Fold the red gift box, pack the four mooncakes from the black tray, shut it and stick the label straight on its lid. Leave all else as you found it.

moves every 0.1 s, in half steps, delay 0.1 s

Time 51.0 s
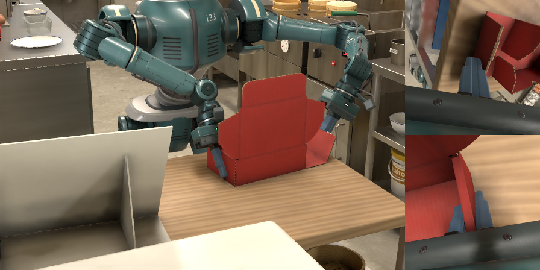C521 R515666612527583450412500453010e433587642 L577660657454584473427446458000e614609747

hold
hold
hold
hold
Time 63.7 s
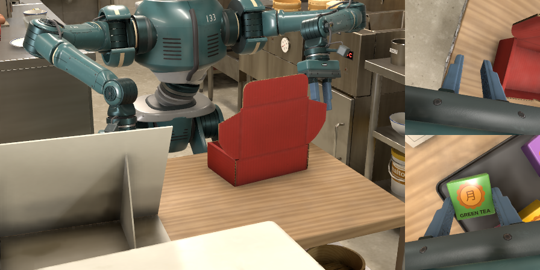C521 R454657588502598479400500491055e400588649 L578638656509590457413486452027e613592745

R556430526502482499500
R583456536501476497500
R602478547501470497500
R609490552501472497500e555484485
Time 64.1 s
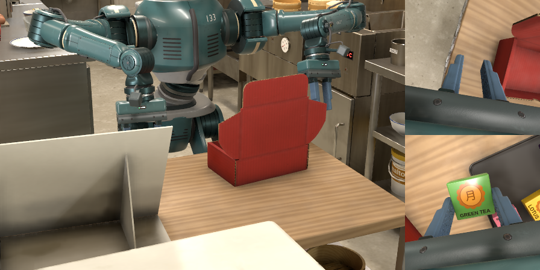C521 R468644595506598480403501476055e403581649 L578637656509590457413486452027e613592745

R610494554501478497500e564482485
R609496552500486500500e574486487
R609500552500492500500e580492489
R608502553500494500500e584492493
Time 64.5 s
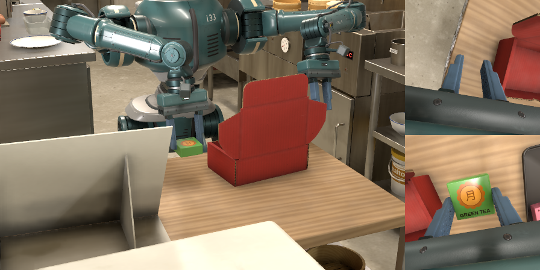C521 R493643606509598481407502462055e417578646 L578638656509590457413486452027e613592745

R608502553498494501500
R608504553498494501500
R610502554500494500500
R607502551500494500500
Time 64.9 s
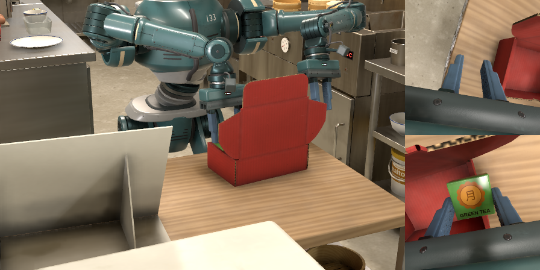C521 R517644618509598481409500458055e438577645 L578637656509590457413486452027e613592745

R608502553500494500500
R607502551498494501500e602506533
R601502549498494501500
R563500531
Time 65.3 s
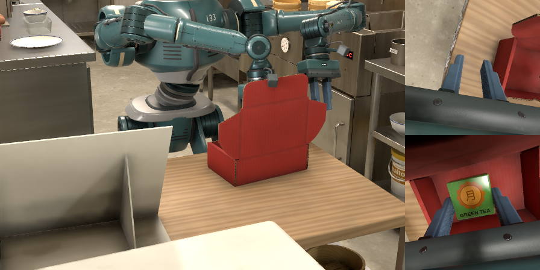C521 R541644629509598481411499454055e460579650 L578637656509590457413486452027e613592745

R521500510499498498500
hold
hold
hold
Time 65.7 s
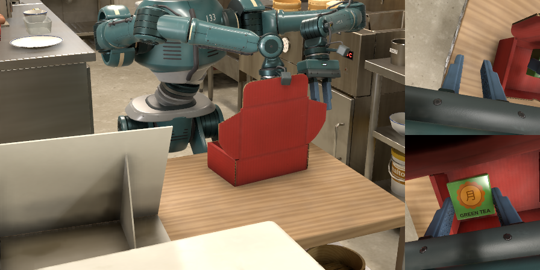C521 R547644632510598481412500453055e468580654 L578637656509590457413486452027e613592745

hold
R501538493
R504574487
R506586490
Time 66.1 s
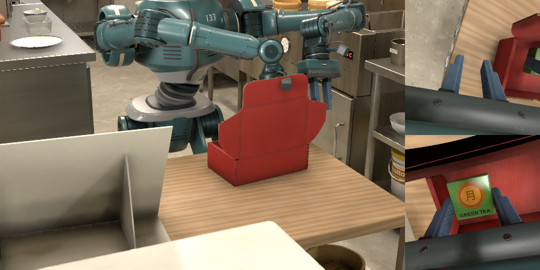C521 R547650631509598481412499453055e468582653 L578637656509590457413486452027e613592745

R504576495
R502554499
R500532500500500500510
R500514500
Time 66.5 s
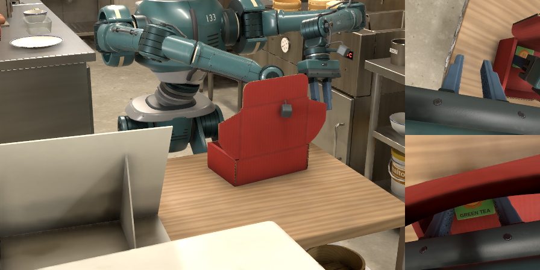C521 R548664630510598481412499453055e471591653 L578637656509590457413486452027e613592745

hold
hold
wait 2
R497444504
R491394505
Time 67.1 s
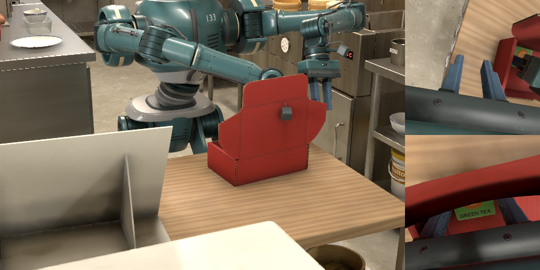C521 R548664630509598481412499453065e471592653 L578638656509590457413486452027e613592745

R474392502
R453418497500500500503
R421454486e419454478
R391484479500500500504e394466473
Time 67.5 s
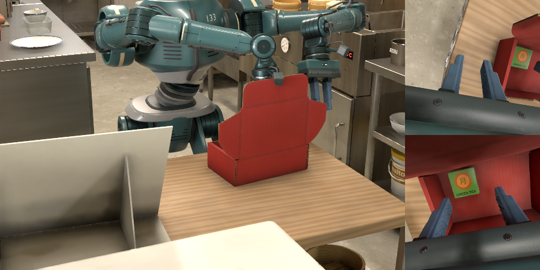C521 R540643630510598480412500453068e463580651 L578638656509590457413486452027e613592745

R376496476e380478476
R373498475e379488483
R375498474e382494493
R374498472501500502504e382498502
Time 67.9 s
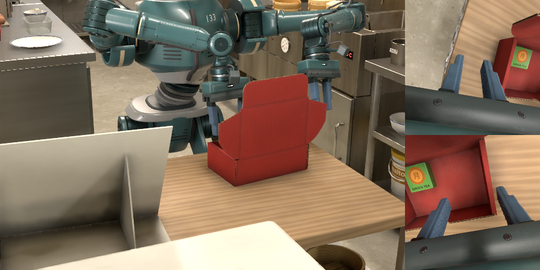C521 R516641625511597480412500453069e438574646 L578637656509590457413486452027e613592745

R375500474e384504510
R375500474501498502500e384510519
R376504476e388516528
R374508477501500502504e392522535
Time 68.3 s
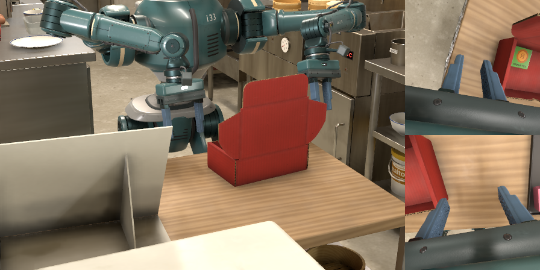C521 R485641619510598481412500452073e411575648 L578638656509590457413486452027e613592745

R377516479e398532538
R379526483500498500500e404538544
R378534486e408540553
R389534489
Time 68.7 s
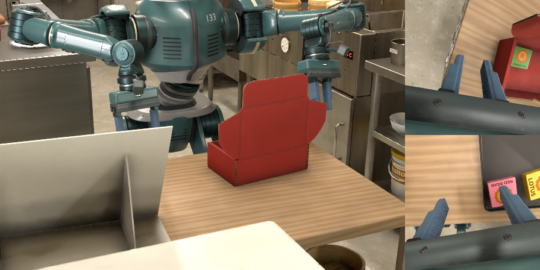C521 R457646615511598481413500451077e388582657 L578637656509590457413486452027e613592745

R432522494
R479508497501500502503
hold
hold
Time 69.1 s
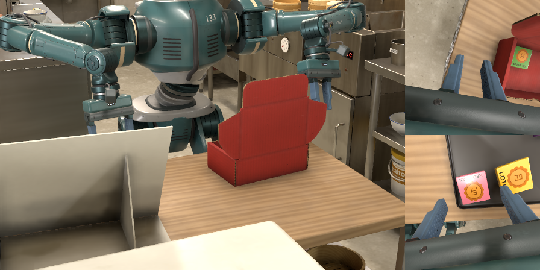C521 R445650614511598482413500451080e377588665 L578637656509590457413486452027e613592745

hold
hold
hold
R500528500500500500489
R500556500500498500485
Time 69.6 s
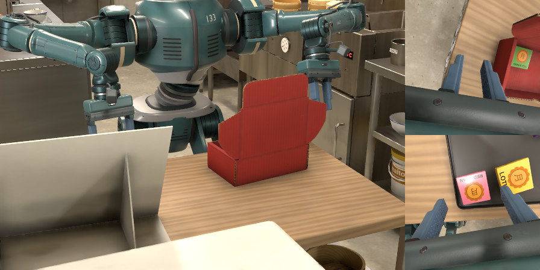C521 R445650614511598481413500451080e377588665 L578637656509590457413486452027e613592745

R500560500
R500546500500500500494
R500536500
R500530500
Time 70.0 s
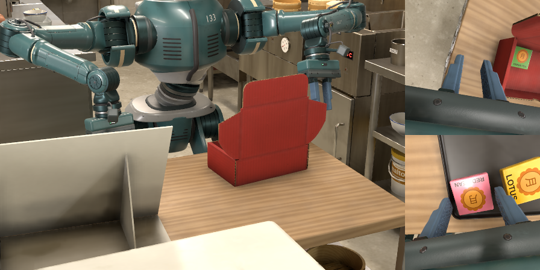C521 R445662614510598482413500450065e378591663 L578637656509590457413486452027e613592745

R500518500
hold
hold
R500498500500500500488
